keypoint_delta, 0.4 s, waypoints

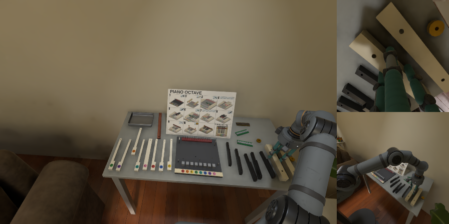R 612 771 483, 0 100 0, 100 0 -7, 42. Base. Camera 799, 0 67 75, 100 0 0

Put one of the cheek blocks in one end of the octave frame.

R498445501509501498490501500 B500500500
